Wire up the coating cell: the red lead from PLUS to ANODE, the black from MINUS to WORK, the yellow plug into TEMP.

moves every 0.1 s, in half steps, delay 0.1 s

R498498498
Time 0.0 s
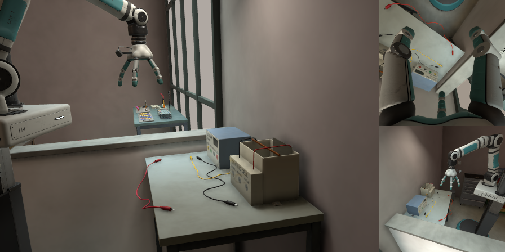C511 R450514564500600500517500599158t500410647i585472647m553573647r447573647l415472647e379419499

B503500500
B512499500
B524497500
B534496500
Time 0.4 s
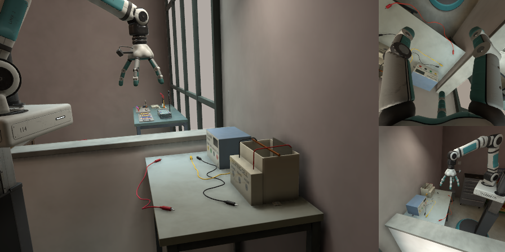C511 R453513564500600500517500599158t500410647i585472647m553573647r447573647l415472647e381419498

B540496500
B543496500
B543496500
B538496500
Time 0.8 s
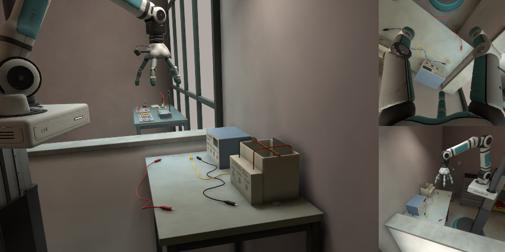C511 R471514559500600500517500599158t500410647i585472647m553573647r447573647l415472647e397419494

B530497500
B521498500
B510499500
hold
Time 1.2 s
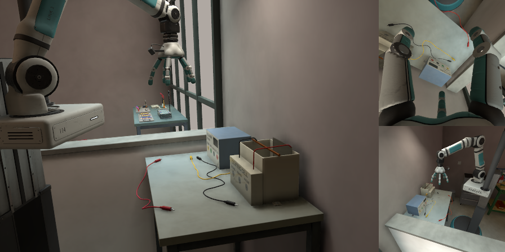C511 R483514555500600500517500599158t500410647i585472647m553573647r447573647l415472647e411419490

hold
hold
hold
hold
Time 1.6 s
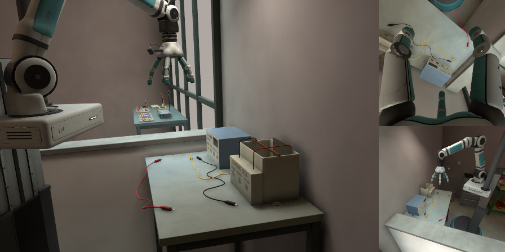C511 R482514556500600500517500599158t500410647i585472647m553573647r447573647l415472647e411419490

hold
hold
hold
R496506504500502500500
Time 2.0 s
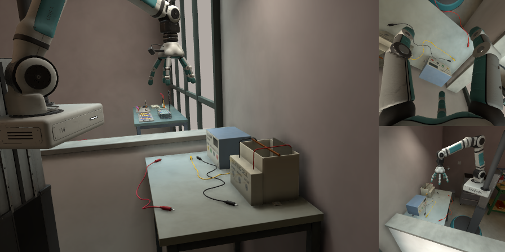C511 R483514555500600500517500599158t500410647i585472647m553573647r447573647l415472647e411419490

R496516512500504502500
R499540522498506506500
R499564530496508508500
R497586538494510508500
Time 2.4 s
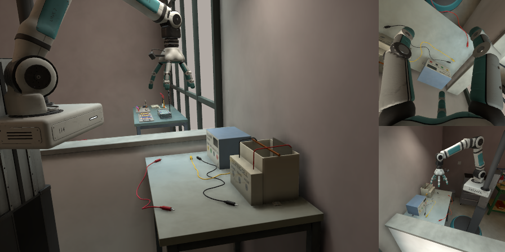C511 R483523560496600498521503598158t500410647i585472647m553573647r447573647l415472647e417423496

R495598542492510510500
R495604544492508510500
R495606546494508508500
R493606546494506506500
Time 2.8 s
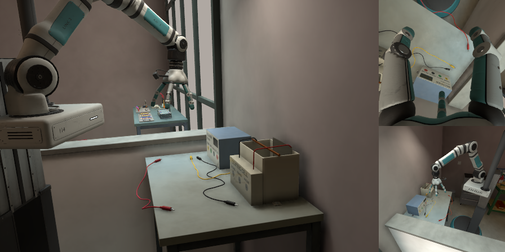C511 R482543569489599493527510596158t500410647i585472647m553573647r447573647l415472647e425432506

R493604544496506506500
R495604544496506504500
R495604544496506504500
R495604544498506502500
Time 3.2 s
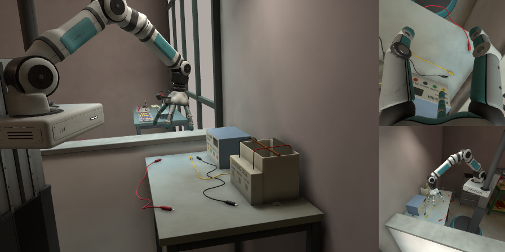C511 R481567580483598489531516594158t500410647i585472647m553573647r447573647l415472647e434448520

R495602542500504500500
R495590534500502500500
R495574526500500500500
R496550516
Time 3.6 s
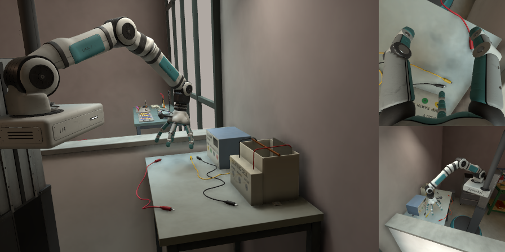C511 R480589589482597487533518593158t500410647i585472647m553573647r447573647l415472647e438467530

R498530506502498500500
R498512500
R498502498500500500500
hold
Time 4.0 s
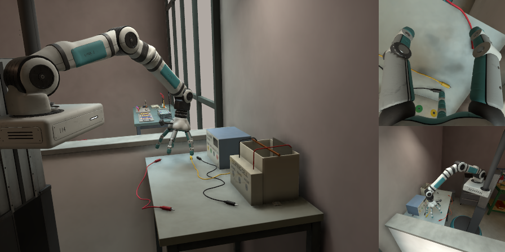C511 R480595590481597488532518593158t500410647i585472647m553573647r447573647l415472647e440474533

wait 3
R496496498
R496494496
hold
hold
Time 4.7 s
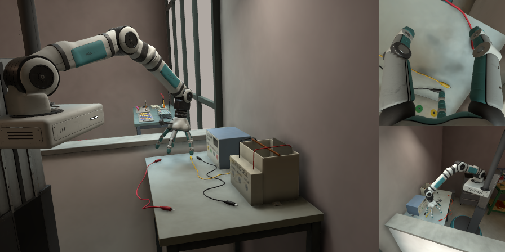C511 R480595590481597487532518593158t500410647i585472647m553573647r447573647l415472647e439474533

hold
R502504498
R508510498
R510522498
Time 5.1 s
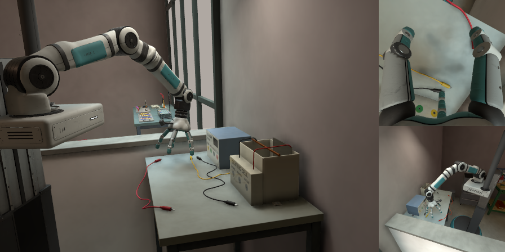C511 R481596590481597487532518593158t500410647i585472647m553573647r447573647l415472647e440475533

R508530498
R500538496
R492534498
R474520497
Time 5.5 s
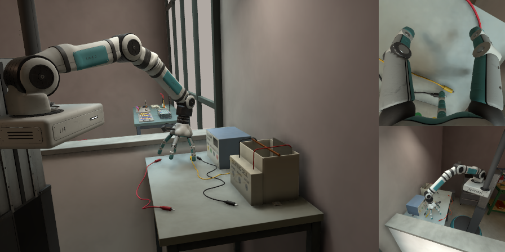C511 R482603590481597487532518593158t500410647i585472647m553573647r447573647l415472647e441481534

R458504495
R450498496
R454494495
R472480497
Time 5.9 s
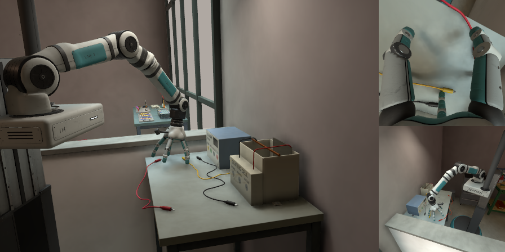C511 R473605589482597487532518593158t500410647i585472647m553573647r447573647l415472647e439478535

R490466498
R500468498
R500478496
R500488498
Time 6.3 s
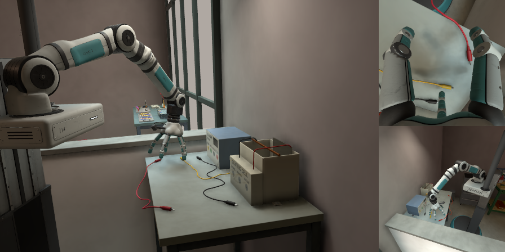C511 R472599589482597487532518593158t500410647i585472647m553573647r447573647l415472647e437471534

hold
hold
hold
R500488498
R504476496502494498500
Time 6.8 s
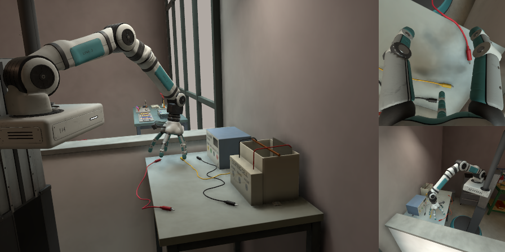C511 R472599589481597487532518593158t500410647i585472647m553573647r447573647l415472647e437471534

R520472491502482500500
R542472485500472500500
R563478478500466500500
R577484476500464500500
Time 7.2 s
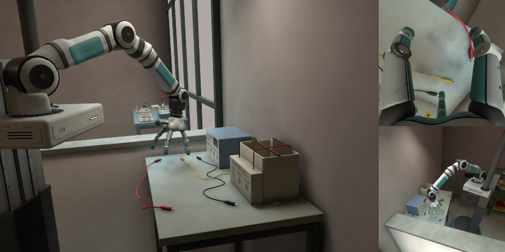C511 R477594588483598486520517596158t500410647i585472647m553573647r447573647l415472647e438470532

R575492476498472500500
R563500478498482500500
R538508487500492498500
R516514492
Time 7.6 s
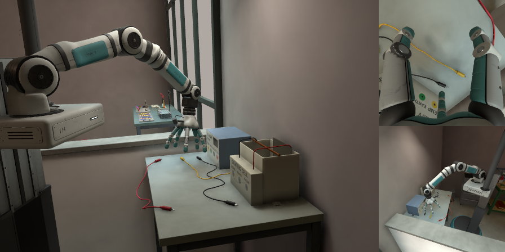C511 R493592583486597482499518598158t500410647i585472647m553573647r447573647l415472647e444476530

R502510496
hold
hold
hold
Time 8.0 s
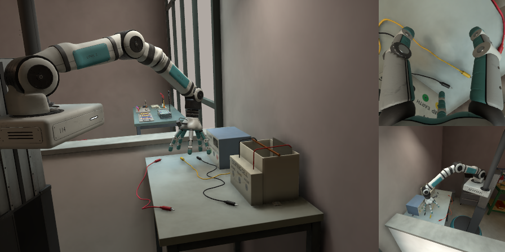C511 R496594582487597482499518598158t500410647i585472647m553573647r447573647l415472647e445478530

R502502500
R508508502
R510522504
R508534502
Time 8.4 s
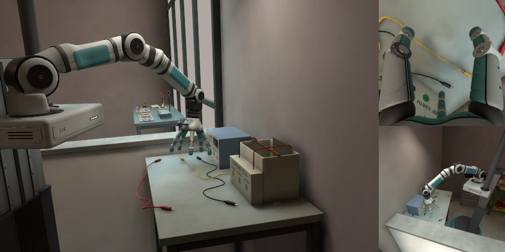C511 R497596583487597482499518598158t500410647i585472647m553573647r447573647l415472647e446480530

R502538498
R492534496
R476520489
R459506481
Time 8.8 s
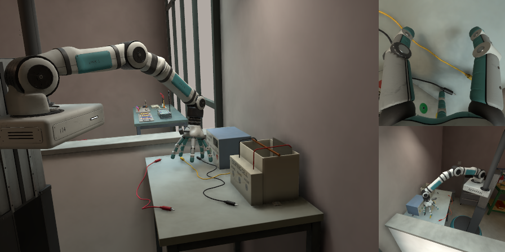C511 R497604583487597482499518598158t500410647i585472647m553573647r447573646l415472647e447487531

R453496479
R457492481
R474480489
R492468496
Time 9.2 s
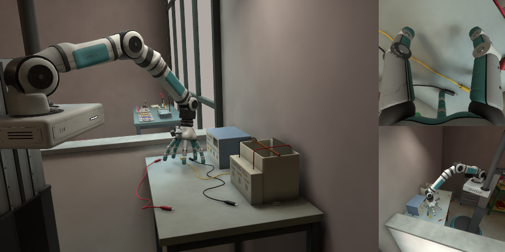C511 R488604579487598482499518598158t500410647i585472647m553573647r447573646l415472647e444478531

R498468498
R500478498
R500488498
hold
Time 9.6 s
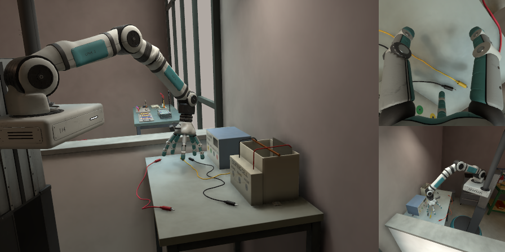C511 R488599579487598482499518598158t500410647i585472647m553573647r447573646l415472647e443474530

hold
Rt500501500
Rt500517507i492503504m495493504r505493504l508504504
Rt500550510i475510509m484479509r517479509l524511509
Rt500579501i454519509m471461510r531461510l545520509
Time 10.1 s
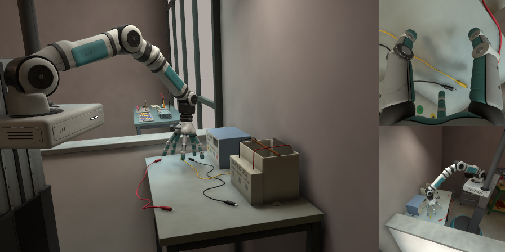C511 R489598579487598482499518598151t500421651i582474649m550569649r449569649l418474649e443474530

Rt500591478i455519506m471461506r531462506l545520506
Ri462515500m475467500r526468500l538516500
Rt500530483i478508498m486481498
Ri493503499m495494499r505494499l507503499
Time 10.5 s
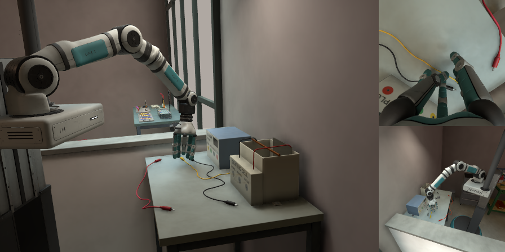C511 R489598579487597482499518598039t500518636i532494656m519527657r483528657l467496656e443474530

Rt500501499i497500497m498497497r501497497l503500497
Rt500493505i494499486m497495486r502495486l507499487
Rt500486509i495498467m498496467r500495467l509497467
Rt500483511i499497459m503503458r498499459l499494459
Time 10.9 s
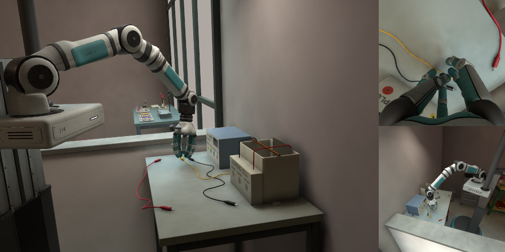C511 R489598579487597482499518598023t500518636i520496646m512517647r489518647l480498647e443474530

Ri507496470m503505471r498502467l492494469
Rt500489506r497505486
Ri505498496m502504497r497504495
Ri503499498m501502496r498503498l498499498
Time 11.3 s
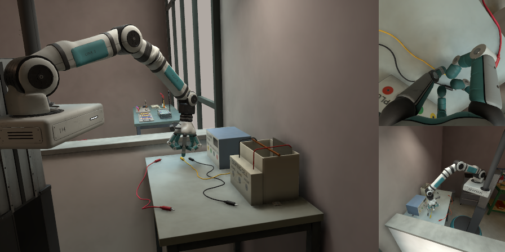C511 R489598579487597482499518598018t500502646i524492610m515520612r486519610l476492610e443474530

R496496498r499502498
R492486500502498500500
R488478502502496500500
R478480507504482500500
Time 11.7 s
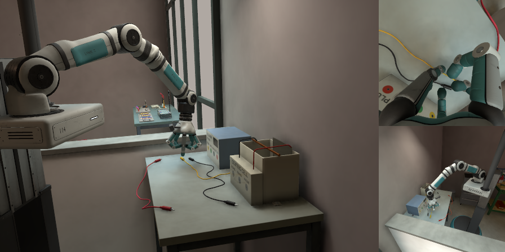C511 R488597579487598483498517598020t500500646i526492609m516522608r484522608l475491608e443472530

R470488511506466502500
R464494513508452502500
R462500513510444502500
R464502511510442502500
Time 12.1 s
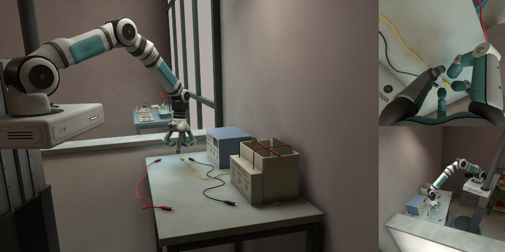C511 R481595582491598484469512594020t500500646i526492609m516522608r484522608l474491608e439468530

R466502511510440502500
R466502511510440500500
R466502511510440500500
R466504511508440500500
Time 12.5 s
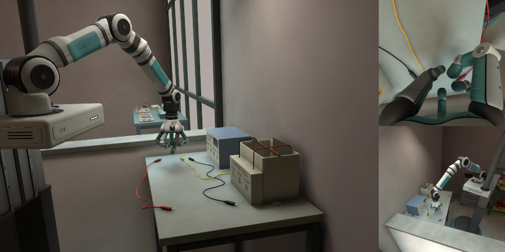C511 R474596585497599489430505571020t500500646i526492609m516522608r484522608l474491608e434463532

R468504511508440498500
R468504511508440498500
R468504509506440498500
R468504509506440498500
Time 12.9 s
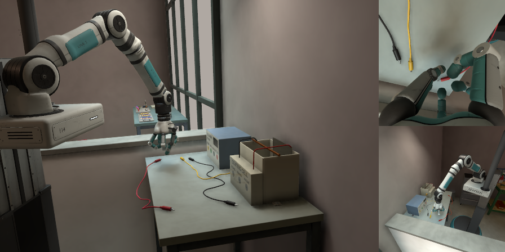C511 R468598588502600494405503532020t500500646i526492609m516522608r484522608l474491608e430460533

R468504509508440496500
R468504509506440496500
R470504509506440496500
R472504511506442494500
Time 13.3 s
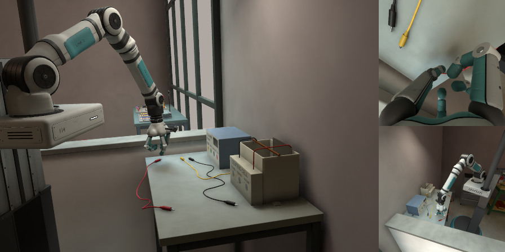C511 R461599590506600500401506486020t500500646i526492609m516522608r484522608l474491608e426457534

R470506511506442494500
R470506509504440494500
R472506509504442492500
R474508507504448492500
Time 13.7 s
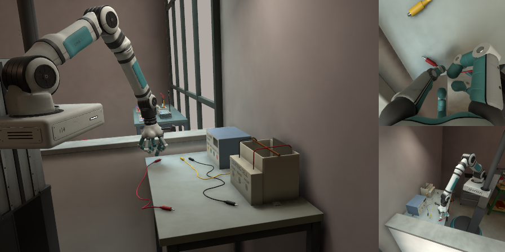C511 R455601593509599507418511444020t500500646i526492609m516522608r484522608l474491608e422456534

R478510507504458494500
R482512505502474498500
R488514502500488500500
R494508500
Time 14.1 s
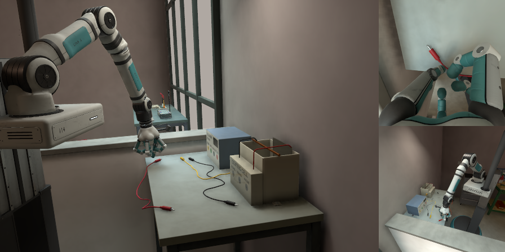C511 R451603595510599511436515424020t500500646i526492609m516522608r484522608l474491608e420456536

R498502500
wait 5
R500498498
hold
hold
Rt500507494i495501502l505502502
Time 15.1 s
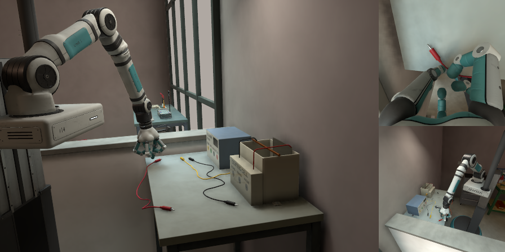C511 R450604595510599511437515424020t500500646i526492609m516522608r484522608l474491608e420457536

Rt500516487
Rt500515486i495502502l505502502
Rt500512486i495502502l505502502
Rt500509487i495502501l505502501
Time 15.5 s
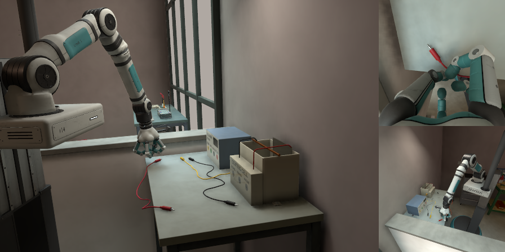C511 R450605595510599511437515424031t500516633i521493611m516522608r484522608l479493611e420457536

R500498498t500507487i495502501l505502501
Rt500506487i495502501l505502501
Rt500504487i495501501l505501501
Rt500503486i497501502l503501502
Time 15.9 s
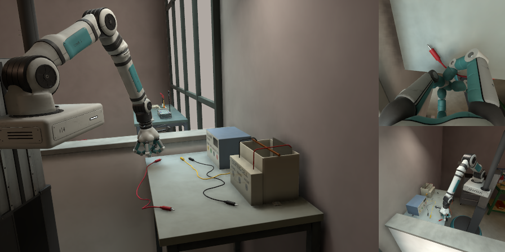C511 R451605595510599511437515424037t500525616i515495613m516522608r484522608l485496613e420457536

Rt500502486i498500503l501500503
Ri499500503l501500504
Ri500500504l500500504
R500502498i501500504l499500504
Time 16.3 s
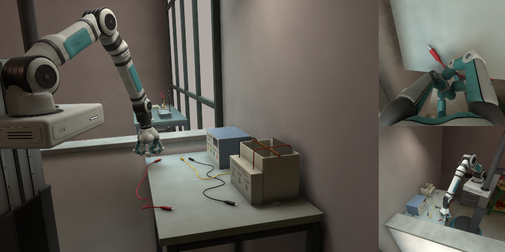C511 R451605595510599511437515424039t500528601i513496616m516522608r484522608l487496617e420457536

R504518506i501500504l499499504
R510536512502502498500i501500504l499499504
R508542510i501499504l499499504
R504536504i501499504l498500504
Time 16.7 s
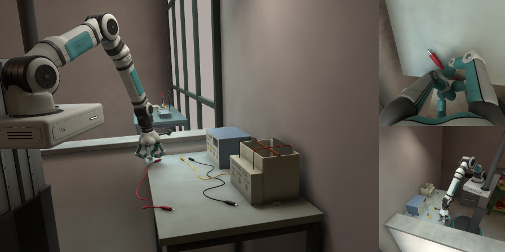C511 R452611597510599512436516425039t500528600i515495622m516522608r484522608l485495622e422463539

R502520502i502499504l498500504
Ri502500504l498500504
Ri502500504l498499504
Ri502500504l498499504
Ri495502501l505502501
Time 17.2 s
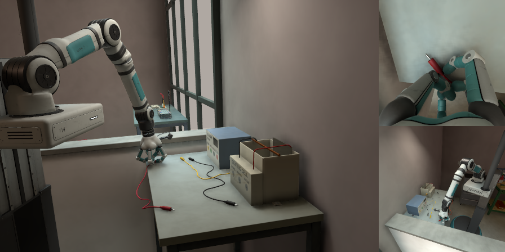C511 R453614597510599512436516425038t500528600i517495628m516522608r484522608l483495628e422466540

Ri495501501l505502501
Ri494501501l505502501
Ri494501500l506501500
Ri495502500l506501500
